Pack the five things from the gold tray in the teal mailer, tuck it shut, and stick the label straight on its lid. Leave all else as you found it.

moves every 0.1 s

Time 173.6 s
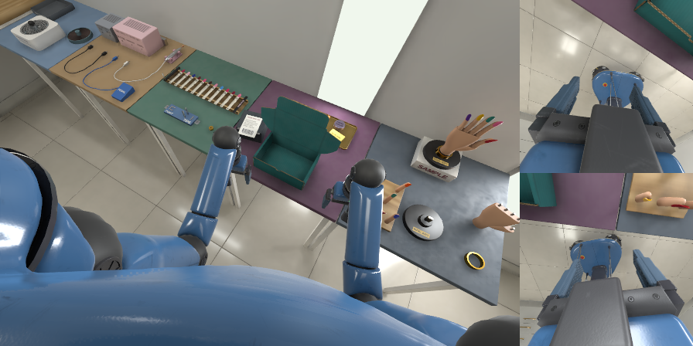C561 R570685319500600500597500477094e561651244 L482692351500600500597500477094e460650276

L500500500500500500476
L492500498500499500500
L479500494500497500500
L464501490501495500500
L450502487501493500500
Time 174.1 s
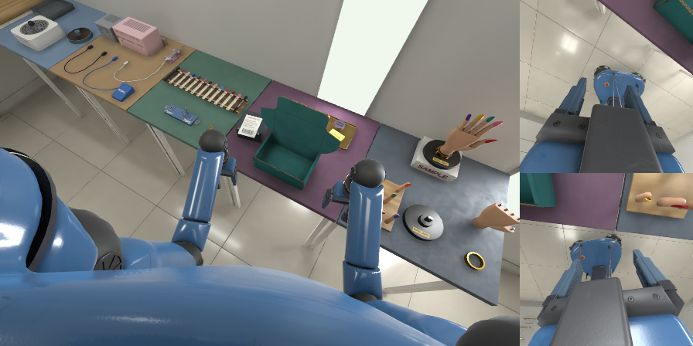C561 R570686319500600500597500477094e561651244 L470693348500600501598500483070e457651271

L440502484501492500500
L437502483501492500500
L435502483501491501500
L435502483501491501500
L435503483501491501500
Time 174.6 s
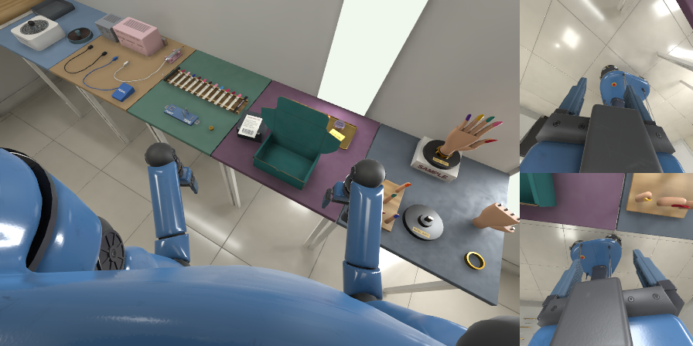C561 R570685319500600500597500477094e561651244 L434694339501600503600499499070e454652262

L435503483501491501500
L437502484501492501500
L440502485501492501500
L451502487501493501500
L464501491500495501500
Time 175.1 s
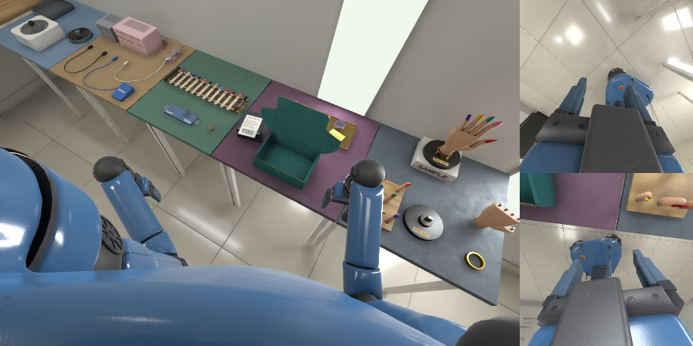C561 R571685319500600500597500477094e561651244 L404696331500600505599499514070e451651264

L479500495
hold
L499499500
hold
hold
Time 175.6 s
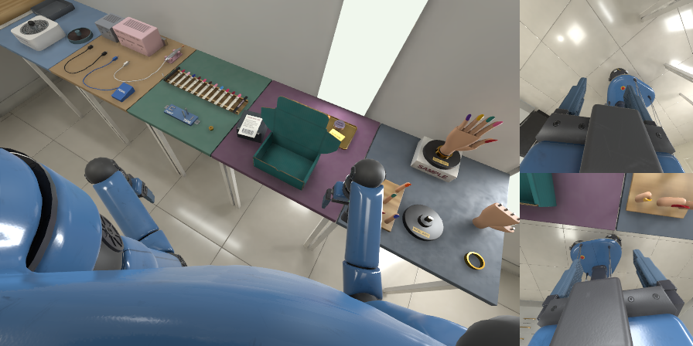C561 R570685319500600500597500477094e561651244 L400695330499600505599500515070e449651265

R500496500 L500497500
R500489500e500491500 L500490500e500491499
R500482500e500482500 L500482500e500482499
R500478500e500478500 L500478499e500478500
R500479499e500479500 L500479499e500479500
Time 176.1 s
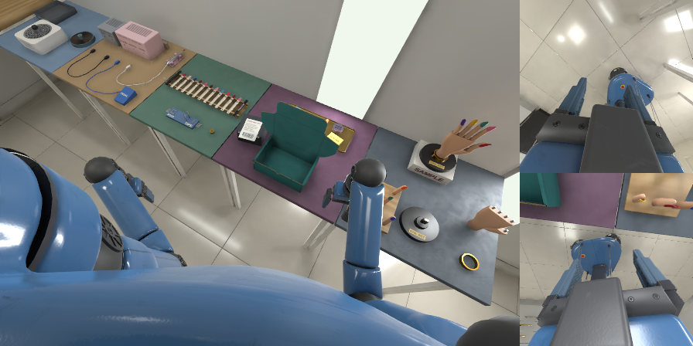C561 R570684319500600500597500477094e561652244 L400695330499600505599500515070e449652265

R500483499e500480499 L500483500e501480499
R500491500e500488499 L500491500e501488499
hold
R500500500
hold
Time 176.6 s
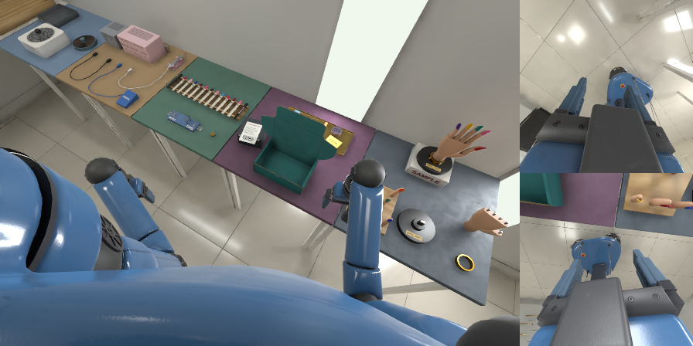C561 R570685319500600500597500477094e561651244 L400696330499600505599500515070e449651265

hold
hold
B501502497
B505505490
B509510480
B514515470
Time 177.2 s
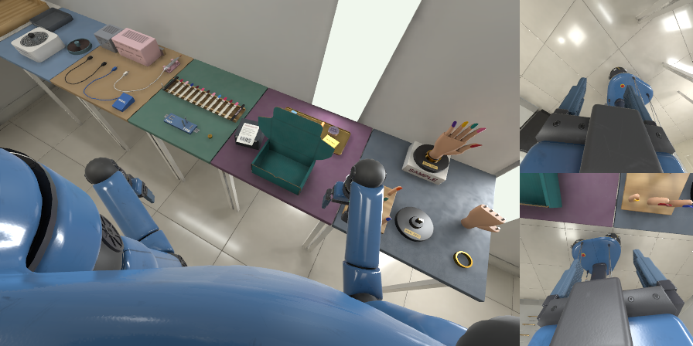C561 R570685320500600500597500477094e561651245 L400695331499600505599500515070e449651267

B518520462
B522524454
B526527446
B529530439
B532533434
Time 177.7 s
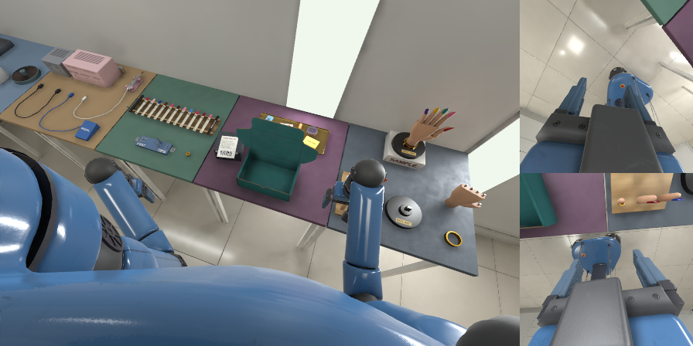C561 R571685320500600500597500477094e562651244 L400695330499600505599500515070e449651266

B534535429
B536536426
B537537423
B538538422
B538538421
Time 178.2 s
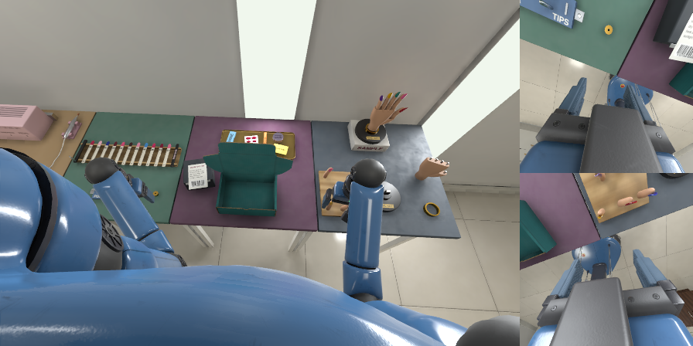C561 R571685319500600500597500477094e562651244 L400695330499600505599500515070e450651266

B538538422
B537537424
B535535427
B533533431
B530531437
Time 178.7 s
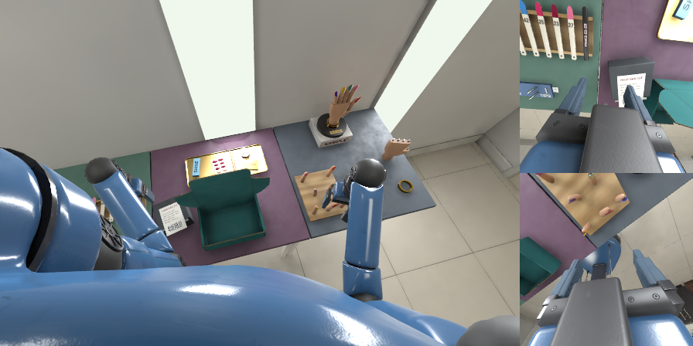C561 R571685319500600500597500477094e562651244 L400696330499600505599500515070e450651265

B527529443
B523525450
B520521457
B516517466
B511513475
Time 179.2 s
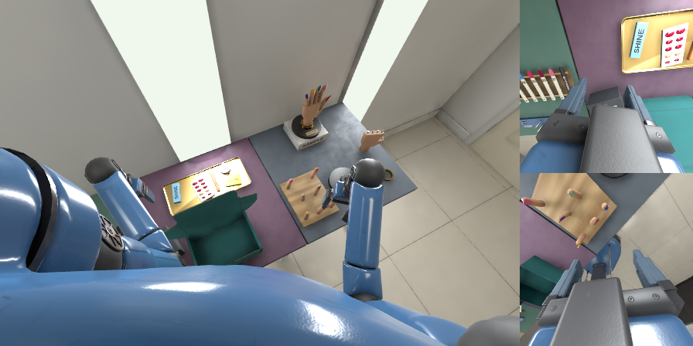C561 R571685319500600500597500477094e562651243 L400696330499600504599500515070e450651265

B507508484
hold
hold
hold
hold
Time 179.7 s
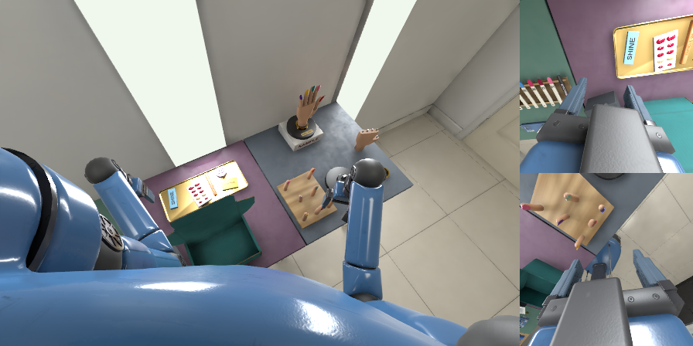C561 R570685319500600500597500477094e561651244 L400695330499600505599500515070e449651266

hold
hold
L496508508496499495474
L493516515492498490500
L493523520488497488500
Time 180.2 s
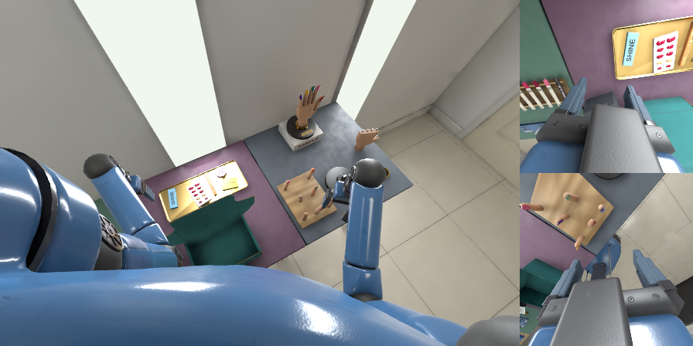C561 R570685319500600500597500477094e561651244 L398699333507600499598494517070e444650272

L496528523486496488500
L504530524486496492500
L514532523487496497500
L526533519488497503500
L533530515490498507500
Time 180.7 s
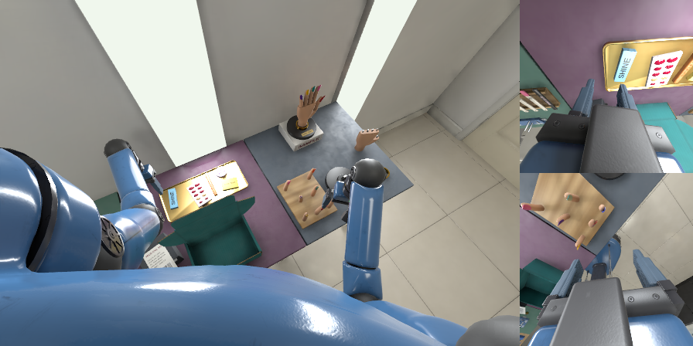C561 R571685319500600500597500477094e562651244 L404716345518595474596489527044e434641294

L530524510493498508500
L521516506497498507500
L510508502499499503500
hold
hold
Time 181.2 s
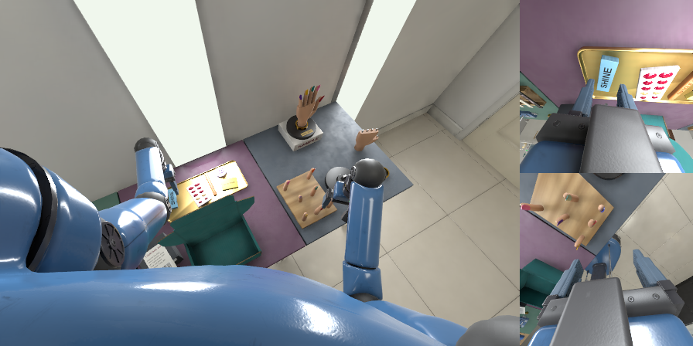C561 R570685319500600500597500477094e561651244 L413724349510594467596500529044e437639300

L500500500
L501501500
L501508499
L500515497500501501500
L499518498
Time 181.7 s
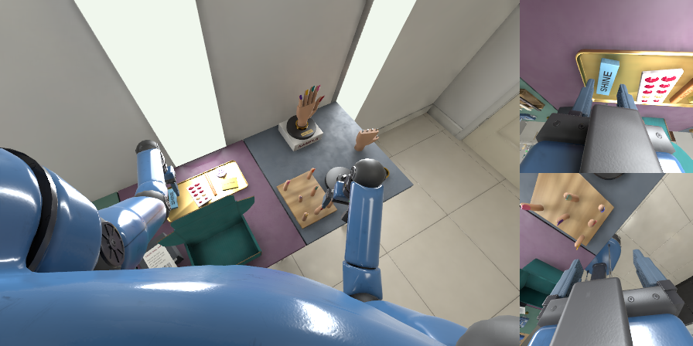C561 R570685319500600500597500477094e561651244 L413728348510594467596500529044e436639301

L500517499500500500483
L500510500
hold
hold
hold
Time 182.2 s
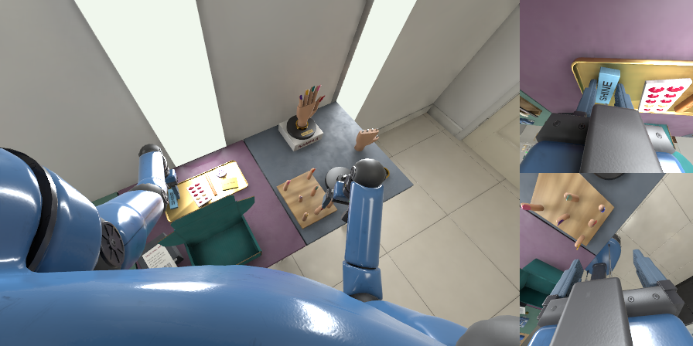C561 R571685319500600500597500477094e561651244 L413733348510594467596500529036e435636304

hold
hold
hold
L498490501500500499500
L495479501501501497500
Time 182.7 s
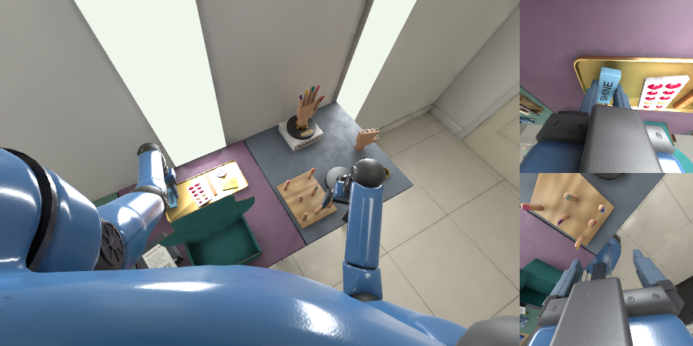C561 R570685319500600500597500477094e561651244 L413729348511594467596499528029e435637303

L488477502502502491500
L480479504504502484500
L476478505508503479500
L479477504512504478500
L490475501515503484500
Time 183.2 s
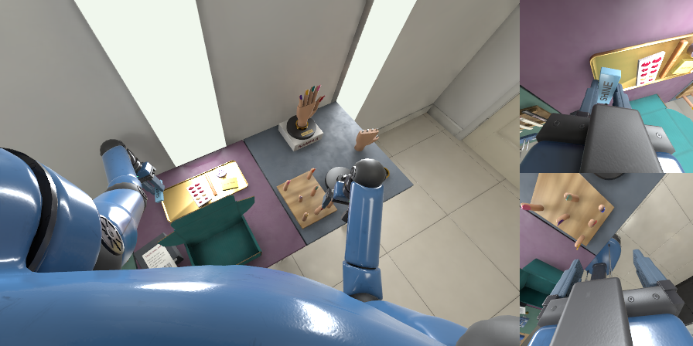C561 R571685319500600500597500477094e562651244 L403717350539590480591464520029e424633303

L502474498516502490500
L513473495516502495500
L518471494517501498500
L524470493517500499500
L529468494518500501500
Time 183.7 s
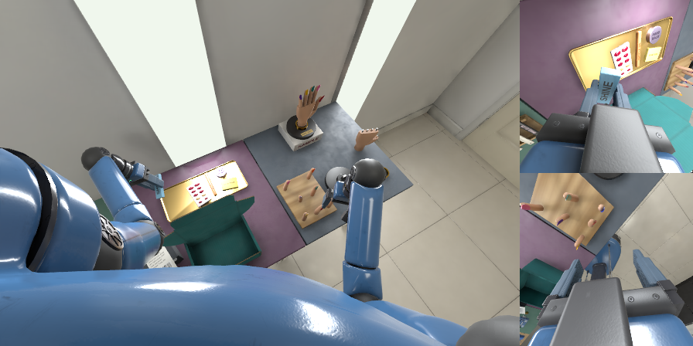C561 R570685319500600500597500477094e561651244 L411701348545589509589455504029e433645284

L535465495519499502500
L544461495519499503500
L552458496519499504500
L558458499517498505500
L562461501515498505500
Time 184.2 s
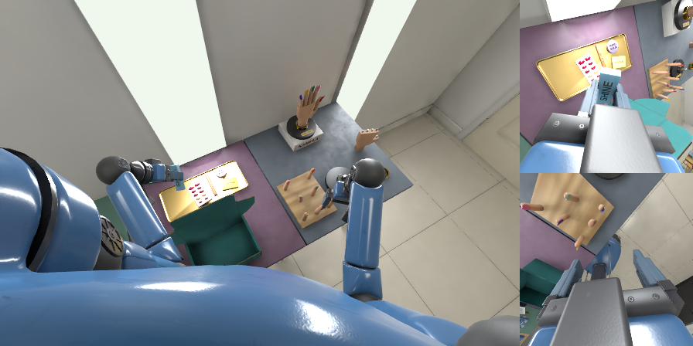C561 R570685319500600500597500477094e561651244 L437679347536584540593464491029e454652260

L565465502512498504500
L565469501508497504500
L562474498505497504500
L560479495504497503500
L559484490502496502500
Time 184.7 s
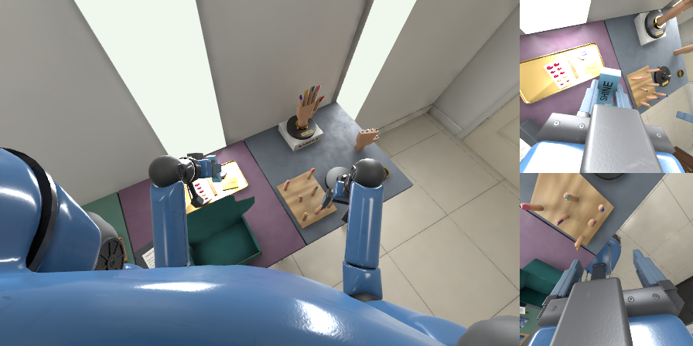C561 R570685319500600500597500477094e561651244 L471665345527582551596473492029e456650243

L558489485499495502500
L556495479496495502500
L551502471493494502500
L541510463490493502500
L528520457487492501500
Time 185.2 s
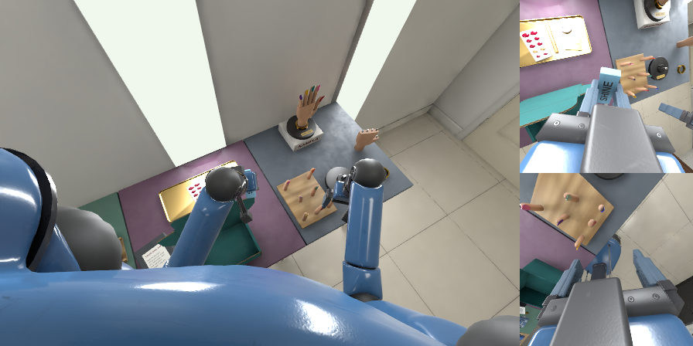C561 R570685319500600500597500477094e561651244 L497666330517589543597478507029e447650246

L514529453484491501500
L499539449481490501500
L486547449479489501500
L475552454478489501500
L467554461478490501500
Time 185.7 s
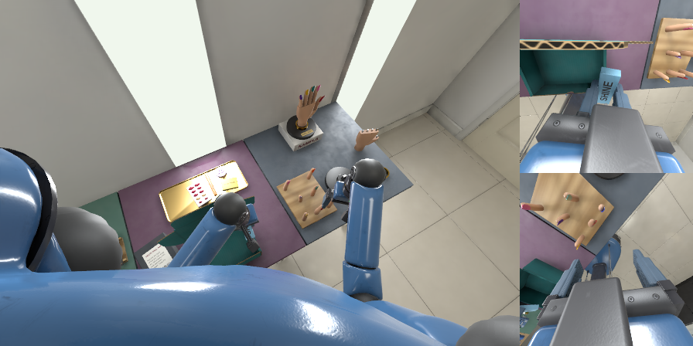C561 R570685319500600500597500477094e561651244 L492691304510599510594488532029e439648238

L464552466479490502500
L467545473483491502500
L474534481487494502500
L483521489492496501500
L492508495
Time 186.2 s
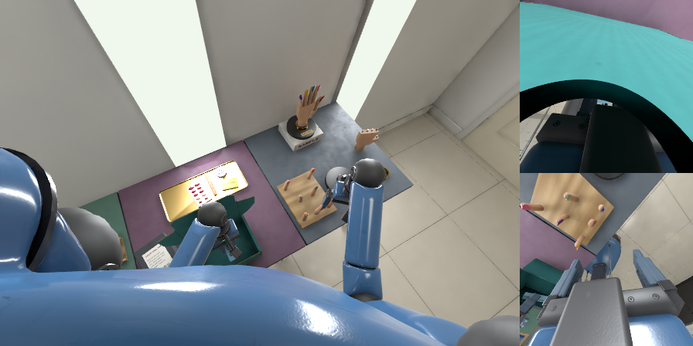C561 R570685319500600500597500477094e561651244 L477710293508599485589500546029e442646228

L498501499499500501500
hold
L500500500500500500500
L500505500
L499516501
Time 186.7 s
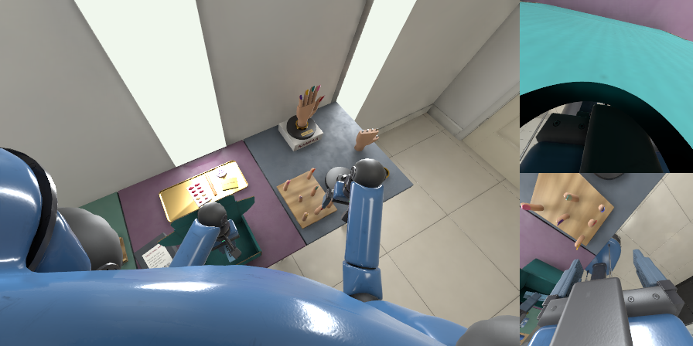C561 R570685319500600500597500477094e561651244 L477712293507599485589500545029e443646228

L498528501
L499535500
L500534500
L500528500
L500521500
